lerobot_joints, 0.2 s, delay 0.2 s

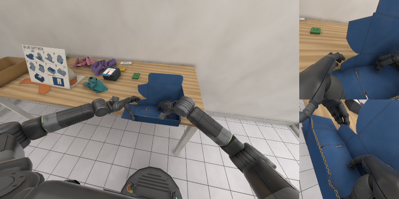R joints 45 23 -55 106 34 -74 24, 465 -9 817, 1 0 -100, 79 61 1, 83, tips 15 -1 124, 24 94 125, 6 99 125, -10 40 66, -22 39 59. L joints 43 63 -64 111 59 -22 66, 462 159 843, 1 -74 -67, -100 -2 1, 96, tips 15 29 112, 21 -124 112, 4 -126 112, -12 -122 112, -29 -118 91. Torso joints 270. Base. Head 10 45. Camera 97 15 1359, 66 12 -74, 17 -99 -1
{"right_j1.pos": 45.0, "right_j2.pos": 23.1, "right_j3.pos": -55.5, "right_j4.pos": 105.7, "right_j5.pos": 33.7, "right_j6.pos": -73.9, "right_j7.pos": 23.6, "right_grip.pos": 86, "right_thumb_x.pos": 14.7, "right_thumb_y.pos": -1.5, "right_thumb_z.pos": 124.4, "right_index_x.pos": 23.9, "right_index_y.pos": 94.1, "right_index_z.pos": 125.1, "right_middle_x.pos": 6.1, "right_middle_y.pos": 98.7, "right_middle_z.pos": 125.2, "right_ring_x.pos": -10.2, "right_ring_y.pos": 39.7, "right_ring_z.pos": 65.7, "right_little_x.pos": -21.7, "right_little_y.pos": 39.4, "right_little_z.pos": 59.4, "left_j1.pos": 43.4, "left_j2.pos": 63.5, "left_j3.pos": -64.2, "left_j4.pos": 111.3, "left_j5.pos": 59.4, "left_j6.pos": -22.2, "left_j7.pos": 66.3, "left_grip.pos": 100, "left_thumb_x.pos": 15.1, "left_thumb_y.pos": 28.8, "left_thumb_z.pos": 112.3, "left_index_x.pos": 20.9, "left_index_y.pos": -124.0, "left_index_z.pos": 111.6, "left_middle_x.pos": 4.2, "left_middle_y.pos": -125.9, "left_middle_z.pos": 111.7, "left_ring_x.pos": -12.2, "left_ring_y.pos": -122.1, "left_ring_z.pos": 112.0, "left_little_x.pos": -28.7, "left_little_y.pos": -118.1, "left_little_z.pos": 91.1, "t1.pos": 270.4, "forward.pos": 0.0, "left.pos": 0.0, "turn_left.pos": 0.0, "pan.pos": 9.6, "tilt.pos": 44.8}

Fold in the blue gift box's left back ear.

{"right_j1.pos": 44.0, "right_j2.pos": 23.2, "right_j3.pos": -56.0, "right_j4.pos": 104.8, "right_j5.pos": 33.1, "right_j6.pos": -72.6, "right_j7.pos": 23.4, "right_grip.pos": 70, "right_thumb_x.pos": 15.7, "right_thumb_y.pos": 9.4, "right_thumb_z.pos": 125.4, "right_index_x.pos": 23.4, "right_index_y.pos": 88.9, "right_index_z.pos": 126.2, "right_middle_x.pos": 6.1, "right_middle_y.pos": 93.8, "right_middle_z.pos": 125.7, "right_ring_x.pos": -10.2, "right_ring_y.pos": 40.2, "right_ring_z.pos": 63.2, "right_little_x.pos": -20.7, "right_little_y.pos": 39.4, "right_little_z.pos": 57.5, "left_j1.pos": 43.7, "left_j2.pos": 63.5, "left_j3.pos": -64.2, "left_j4.pos": 111.3, "left_j5.pos": 59.9, "left_j6.pos": -22.5, "left_j7.pos": 66.1, "left_grip.pos": 100, "left_thumb_x.pos": 15.1, "left_thumb_y.pos": 26.7, "left_thumb_z.pos": 114.3, "left_index_x.pos": 21.0, "left_index_y.pos": -123.3, "left_index_z.pos": 112.4, "left_middle_x.pos": 4.2, "left_middle_y.pos": -124.3, "left_middle_z.pos": 112.3, "left_ring_x.pos": -12.2, "left_ring_y.pos": -120.8, "left_ring_z.pos": 112.8, "left_little_x.pos": -28.7, "left_little_y.pos": -118.0, "left_little_z.pos": 91.2, "t1.pos": 269.8, "forward.pos": -0.1, "left.pos": 0.0, "turn_left.pos": 0.0, "pan.pos": 9.5, "tilt.pos": 44.7}
